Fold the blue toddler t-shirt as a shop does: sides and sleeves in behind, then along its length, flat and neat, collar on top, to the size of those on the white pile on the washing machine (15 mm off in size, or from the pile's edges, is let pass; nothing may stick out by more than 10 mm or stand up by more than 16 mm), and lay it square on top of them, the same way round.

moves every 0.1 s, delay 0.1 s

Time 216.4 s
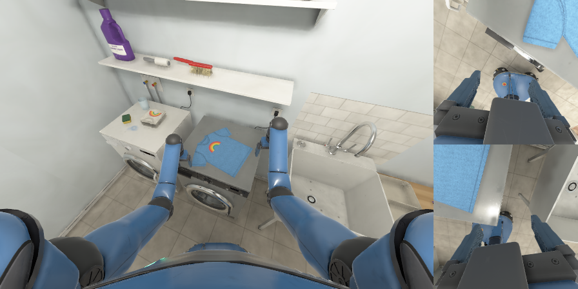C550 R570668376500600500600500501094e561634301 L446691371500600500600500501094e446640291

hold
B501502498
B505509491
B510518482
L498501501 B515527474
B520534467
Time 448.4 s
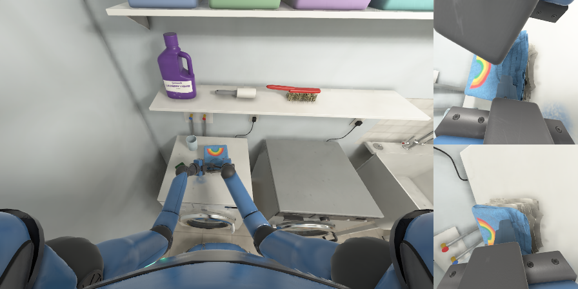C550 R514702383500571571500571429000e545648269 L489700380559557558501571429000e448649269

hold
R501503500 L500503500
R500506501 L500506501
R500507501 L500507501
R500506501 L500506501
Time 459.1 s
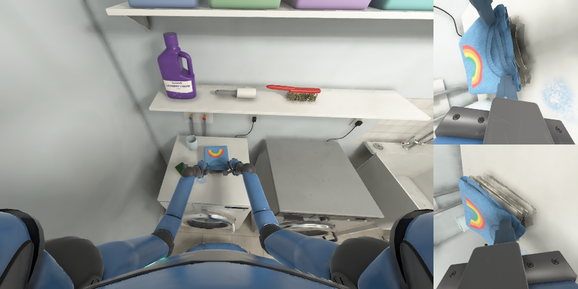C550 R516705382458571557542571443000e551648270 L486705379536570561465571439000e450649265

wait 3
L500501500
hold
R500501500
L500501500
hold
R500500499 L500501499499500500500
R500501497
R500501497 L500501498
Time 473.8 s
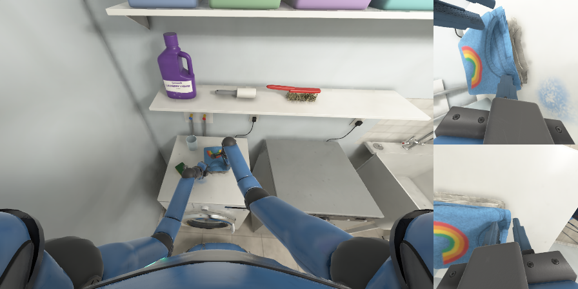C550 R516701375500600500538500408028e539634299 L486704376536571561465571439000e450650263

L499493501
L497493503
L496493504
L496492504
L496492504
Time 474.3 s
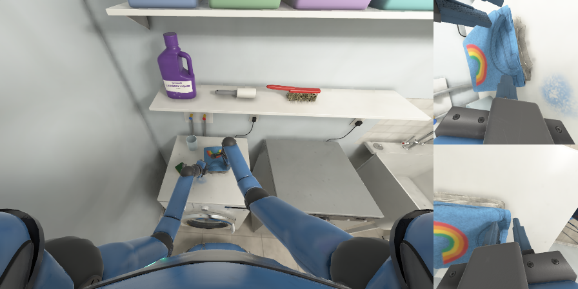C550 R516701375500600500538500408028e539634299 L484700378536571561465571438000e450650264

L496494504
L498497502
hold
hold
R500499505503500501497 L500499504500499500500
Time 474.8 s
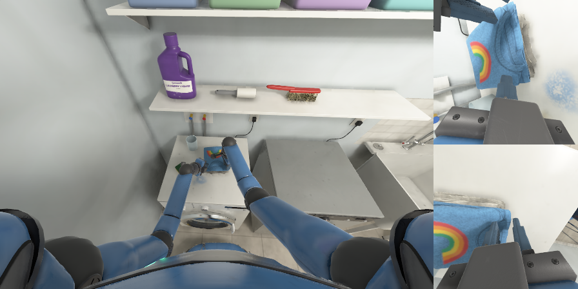C550 R516701376500600500538500408028e539634299 L483699379536571561465571438000e449650264

R499497511505500502500 L499498509500498500500
R499495514507500503500 L499497512500497500500
R499494517508500504500 L499496514500496501500
R499495518509500504488 L500496515500496501500
R498494520510500504484 L499495516500496500500
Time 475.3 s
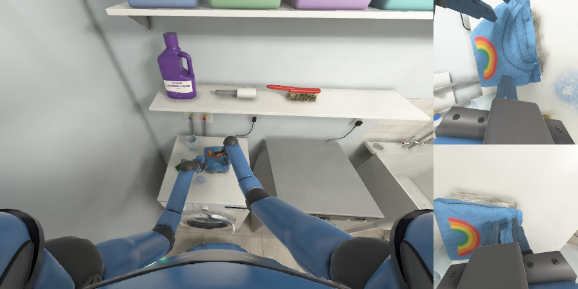C550 R515699383494599513538514408014e540634299 L483698385532571563468570437000e451648270

R498494521511500504500 L499495518500495500500
R498494522512500504500 L499495519501495500500
R498496523512500505500 L499496519501495500500
R498497524512500505492 L499496519500495500500
R499497524512500505500 L499497520500495500500
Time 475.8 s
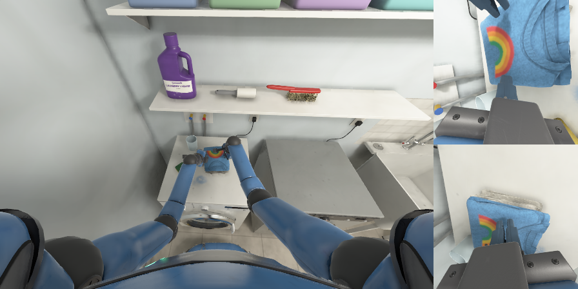C550 R514696397485592536535539415000e542635299 L482695397526571566475571434000e453645279

R499498523512500505500 L499497520500495500500
R498500523511500505500 L499498519500495501500
R498500522511500504500 L499499519500494500500
R498499521511500504500 L498499518500495500500
R498499520511500504500 L498499517500496500500
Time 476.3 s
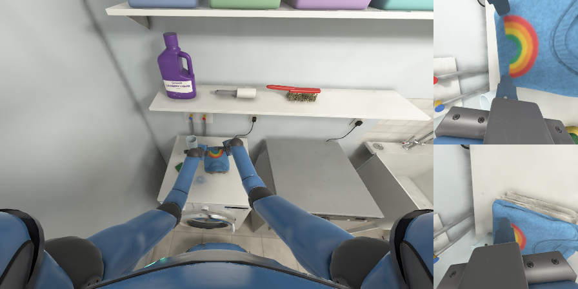C550 R513696408478582552531557424000e543634301 L481695407519571568480571432000e455641289

R499500518510500504500 L499500515500496500500
R499500516509500504500 L499500514500496501500
R499499515508500503500 L500499512500496500500
R499499512506500502500 L500499509500497500500
R499500506 L499499505
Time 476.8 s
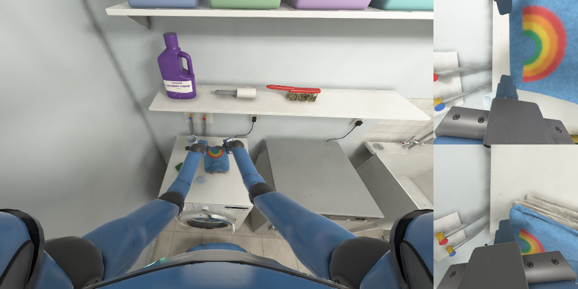C550 R512696418473571565527570434000e543631304 L481695414514571569485570431000e457636297

R500499502501500501500 L500499502
hold
hold
hold
hold
R499502499 L500502499
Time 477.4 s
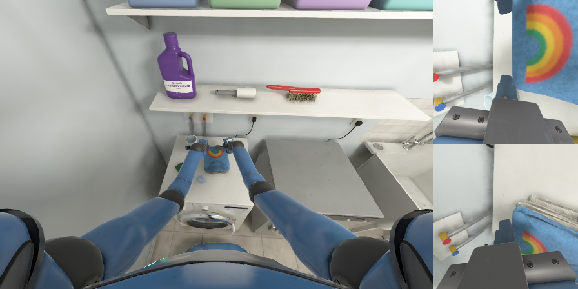C550 R512696418473571565527571435000e543631305 L481695415514571569485571431000e457635298

R499504499 L499505499
R500506499 L499507499
R500506499 L500506500
R500507498 L500508500
R500508498 L500509499
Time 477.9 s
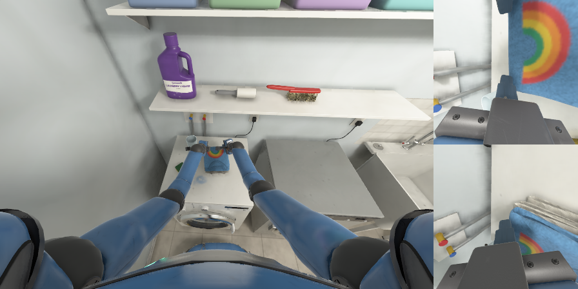C550 R512699417473571565527571435000e543630306 L481699414514571569485570431000e457635298

R500509498 L500509499
R500508499 L500508499
R500507499500500499500 L500508500
R500506499 L499508499
R500506499 L499506499500500499500
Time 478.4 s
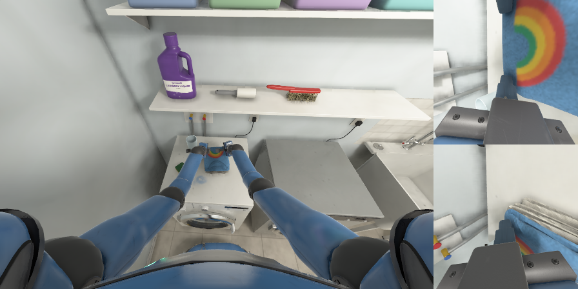C550 R512703417473571565527570435000e542628307 L481703414514571569485571431000e457633300

R500505499 L500506499
hold
hold
hold
hold
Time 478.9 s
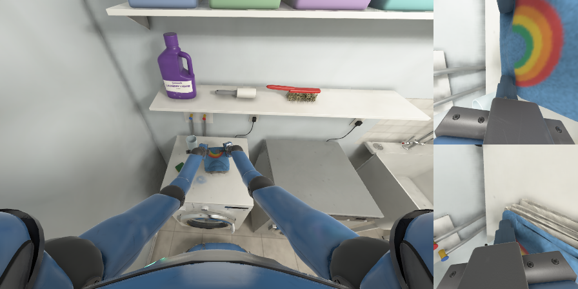C550 R512705417473571565527571435000e542627308 L481705414515570569486571431000e457633301

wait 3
R501501500 L500502500
R501502500 L500503500
R500502500 L500503500
R500503500 L500504499
hold
R500503500 L500504500
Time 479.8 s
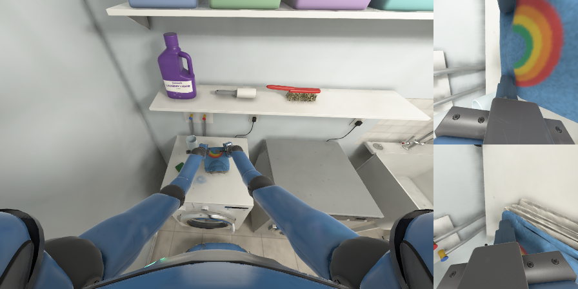C550 R512705417473571566527571435000e542627309 L481705415515570570486571431000e458633302

hold
hold
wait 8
R500502500 L500503499
R500501500 L500502499
R500499500 L500500500
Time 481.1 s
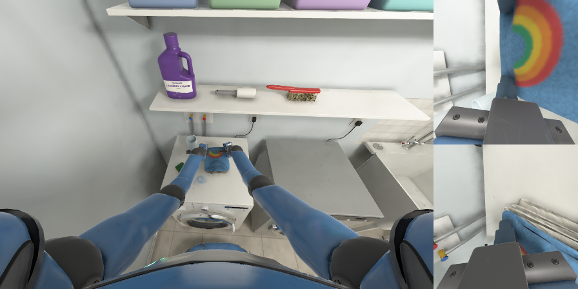C550 R512705417473571565527571435000e542627309 L481705414515570570486571431000e457633301

R500498500 L500499500
R500496500 L500496500
R500493500 L500494499
R500492500 L500493499
R500491500 L500492500
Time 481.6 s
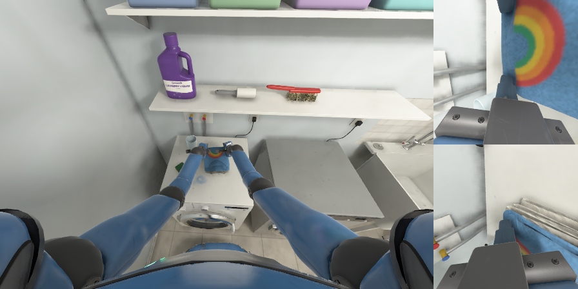C550 R512703416473571565527570434000e543629306 L481702414515571569486571431000e457634299

R500490500 L500491500
R500491500 L500490500
R500491500 L500490500
R500491500 L500491500
R500491500 L500492500
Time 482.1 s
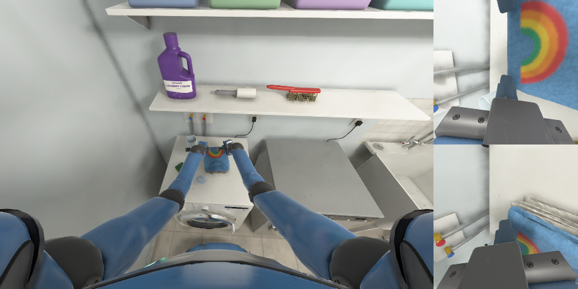C550 R512698417473571565527570434000e543631304 L481697414515571569486571431000e457635298

R500493500 L500493500
R500496500
hold
hold
L500499500
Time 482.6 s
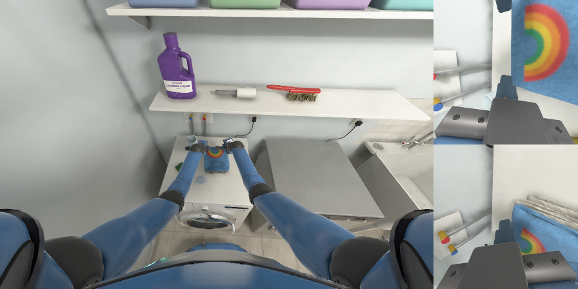C550 R512696417473571565527570434000e543632303 L481696414515571569486571431000e457636297

R500500498500500500510
R502499494500500500509
R503498490500500500519
R504496486 L504500500
R505496483500500500522 L508500500
R506496481 L510500500501501500500
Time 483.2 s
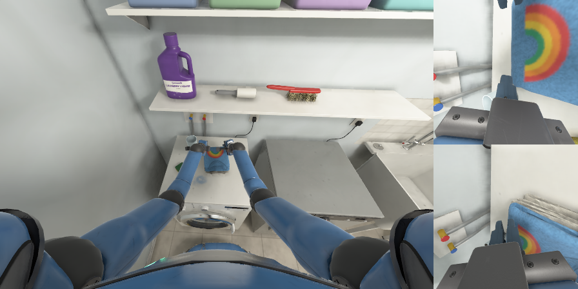C550 R514695412473571565527570434016e545637295 L482696414515571569486571431000e458635298

R507496479500500500524 L512501500501502500500
R507496478 L513501501500502500500
R506496477500500500516 L514501501
R506496477 L515501501500502500500
R507495477501500500514 L514501501
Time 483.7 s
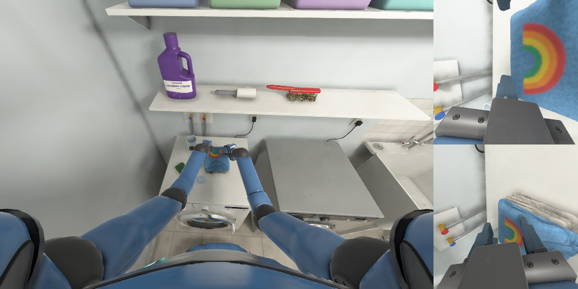C550 R518692398473571565527570434062e548645282 L490697415517570569483571432000e460633300

R507495478 L513501501500502500500
R507496479500500500512 L513500501
R506496482 L511500500500501500500
R505497483500500500507 L508501500
R504498485 L504502501500501500500
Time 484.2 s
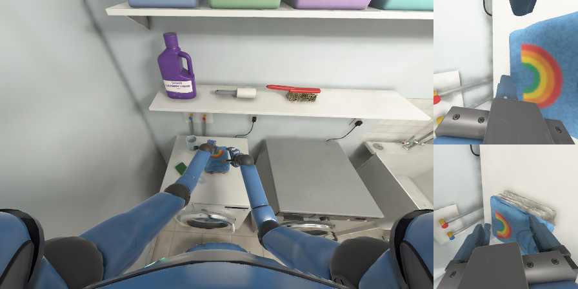C550 R521690388473571565527571435093e551649270 L495697415518570569482571432000e463631302

R503498488 L501503500
R502498493 L500505500
L500506500
L500507500
L500508500
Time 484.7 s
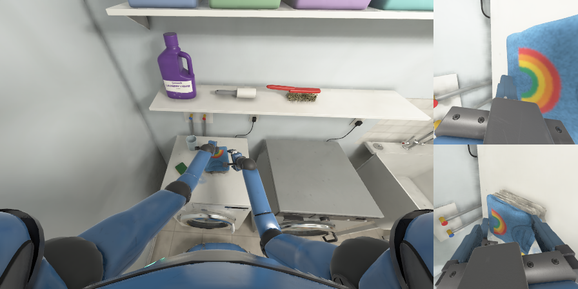C550 R523689384473571566527571435094e551649267 L496700416519570568481571432000e464629304

L500508500
L500507499
L500507499
L500506499
L500505500
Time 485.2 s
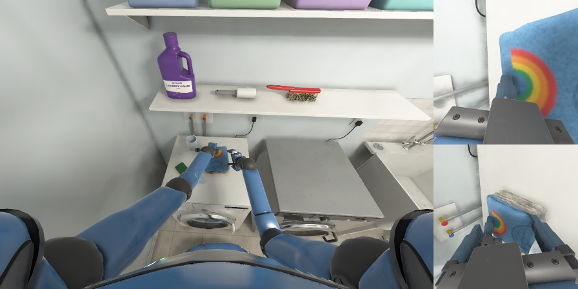C550 R522689384473571566527571435094e551649267 L496704415519570568481571432000e465626307

R500500500 L500505500
hold
hold
hold
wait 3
L500499499
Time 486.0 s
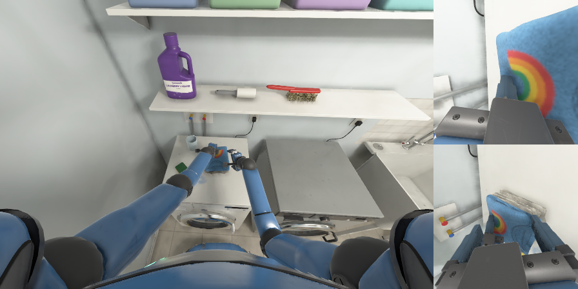C550 R522689384473571566527571435094e551649267 L496705416519570569481571432000e465625309

L500497499
L500495500
L500492500
L500491500
L500490499
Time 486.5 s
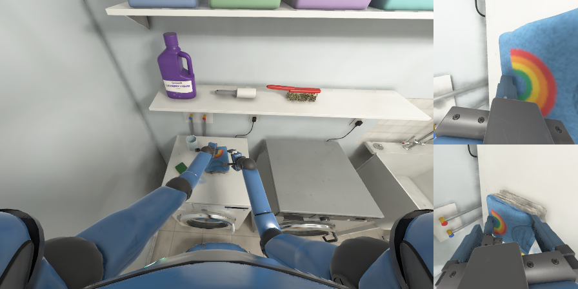C550 R522689384473571566527571435094e551649267 L496702415519570568481571432000e464628305

L500490499
L500490500
L500491501
L500492500
L500493500
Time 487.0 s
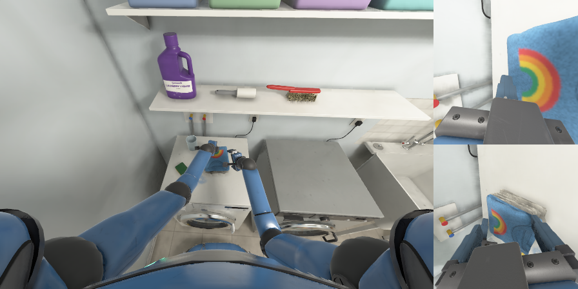C550 R522689384473571566527571435094e551649267 L496697415519570568481571432000e463631302

L500494500
hold
hold
hold
R503498496 L504500498500501500500
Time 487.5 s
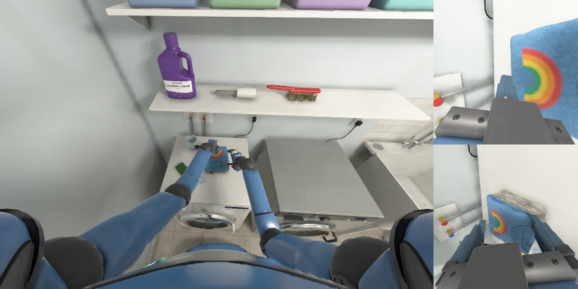C550 R522689384473571566527571435094e551649267 L496696415519570568481571432000e463631302

R507496491 L508500495500502500500
R509494488 L511500493500502500500
R511493485 L512500492500503500500
R513491484 L514500491500504500500
R513491483 L514500491500504500500
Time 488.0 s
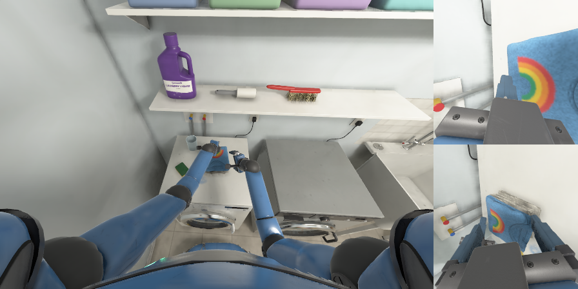C550 R527687378473571566527571435094e553651260 L501696413522570567478571433000e464633300

R513491482 L515500492500504500500
R514491482 L515501492500503500500
R514491482 L514501492500503500500
R513492482 L513500492500503500500
R512492484 L512500493500503500500
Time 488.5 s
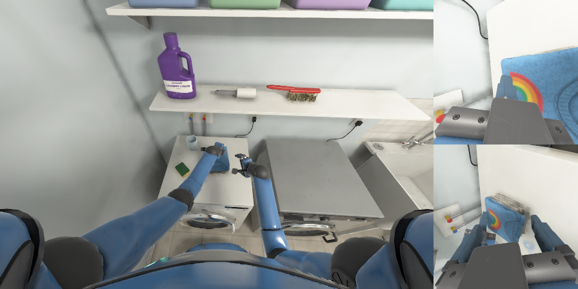C550 R535681369473571566527571435094e554651250 L509696408526571566474571435000e466634297

R511493486 L509501494500503500500
R509494488 L504502497
R508495490 L501503499
L500505500
R501499499 L500506500
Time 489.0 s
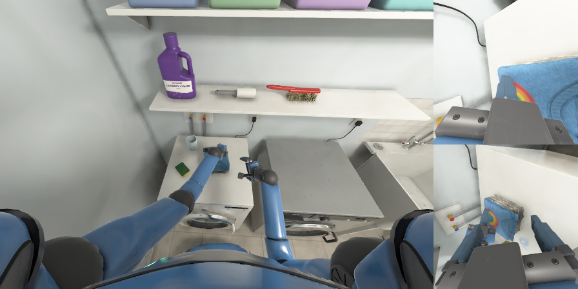C550 R540678362473571566527571435094e554651245 L513697406528570565472571435000e467634297

L500507500
R500500500 L500508500
L500508500
L500507500
L500507500
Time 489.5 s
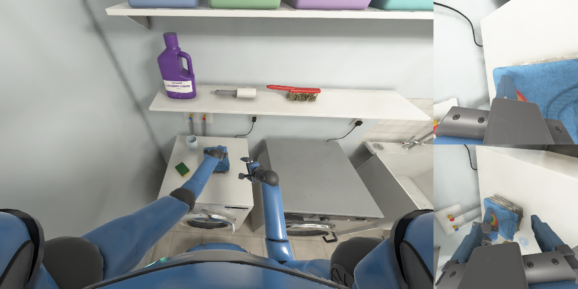C550 R540678362473571566527571435094e554651245 L513702406528571565472571435000e468632299

L500507500
L500506499
L500504499
L500502500
hold
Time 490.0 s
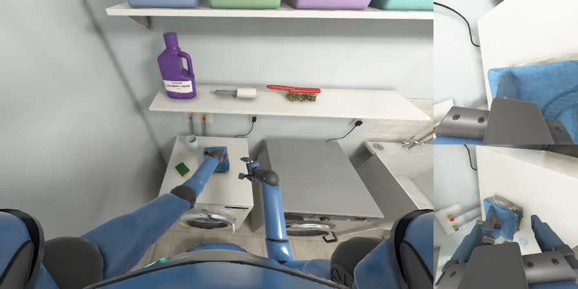C550 R540678362473571566527571435094e554651245 L513705406528570565472571436000e468631300

hold
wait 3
L500499499
L500496499
L500494500
L500492500
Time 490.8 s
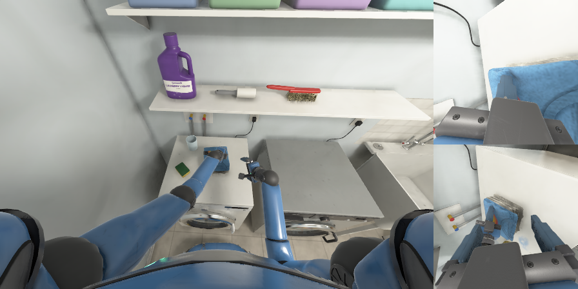C550 R540678362473571566527571435094e554651245 L513703406528571565472571435000e468632299

L500491500
L500490500
L500489500
L500489500
L500491500
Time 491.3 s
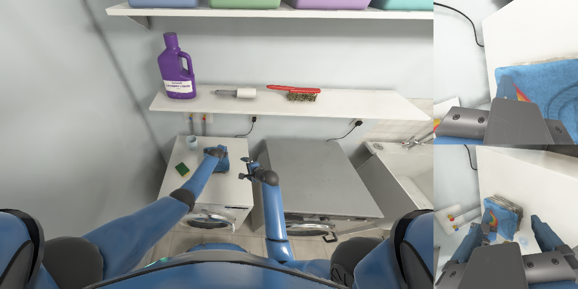C550 R540678362473571566527571435094e554651245 L513698406528571565472571435000e467634297

L500492500
L500493500
L500494500
L500496500
hold
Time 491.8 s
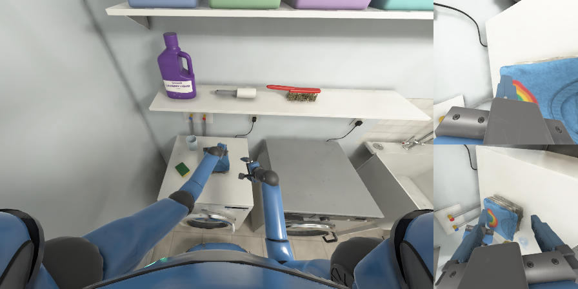C550 R540678362473571566527571435094e554651245 L513694406528571565472571435000e467634296

hold
L497498496500500500510
L494495492500500500514
L492492488
L491490486500500500524
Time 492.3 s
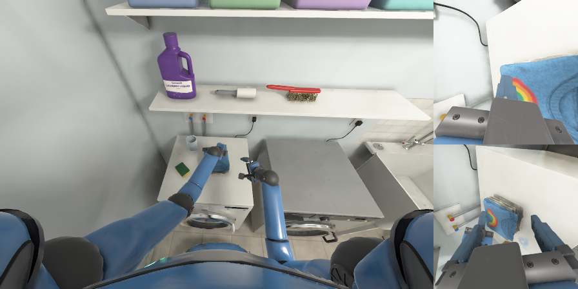C550 R540678362473571566527571435094e554651244 L511693404528571565472571435000e464638292

L490490484
L490490483500500500516
L490490483
L490490484500500500508
L490490485
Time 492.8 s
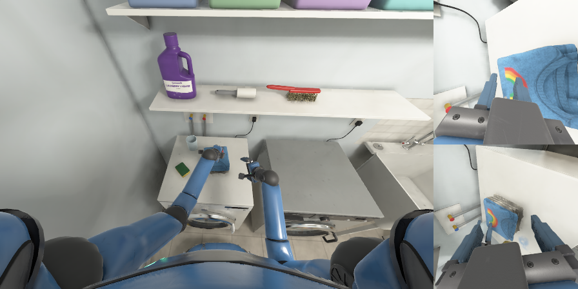C550 R540678362473571566527571435094e554651245 L505687394528571565472571435042e460644281

L491491486500500500505
L493492488
L494494491
L497497495
L499499498
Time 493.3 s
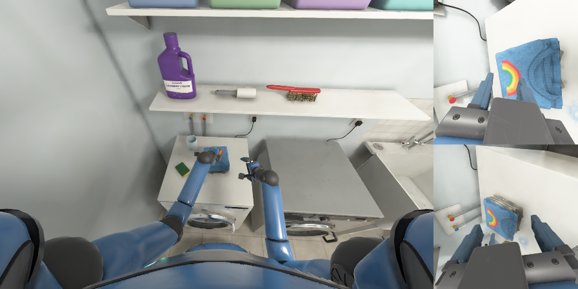C550 R540678362473571566527571435094e555651245 L501683388528571565472571435047e457646275

L500500500
hold
hold
hold
L495498494500500500504
L490496487500500500510
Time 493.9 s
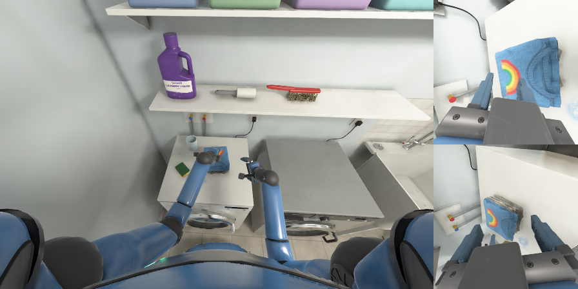C550 R540678362473571566527571435094e554651245 L501683388528571565472571435047e457647274

L486495482
L484494480500500500516
L482493477
L480493475500500500512
L479493474
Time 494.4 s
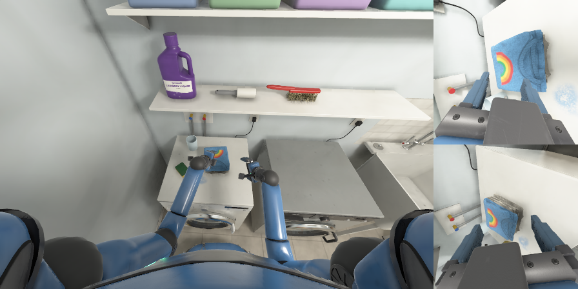C550 R540678362473571566527571435094e555651245 L493680377528571565472571435069e451650262

L479492473500500500508
L478491472
L478492472500500500507
L479493473
L480493475500500500505
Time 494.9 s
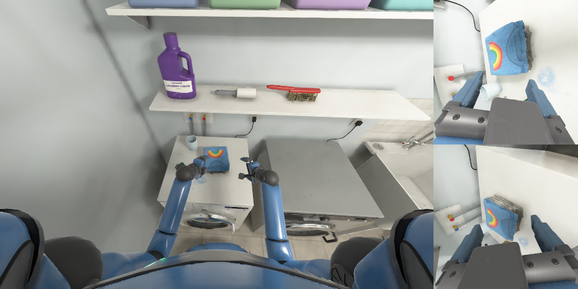C550 R540678362473571566527571435094e554651245 L480675360528571565472571435085e446651246

L481493477
L484494479500500500504
L486495483
L488496486
L494498492
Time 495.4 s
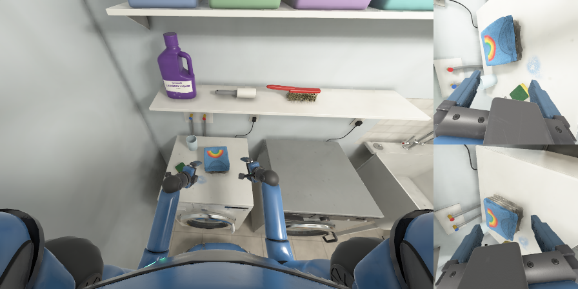C550 R540678362473571566527571435094e554651245 L471672349528570565472571435094e445650234

hold
L500500500
hold
hold
hold
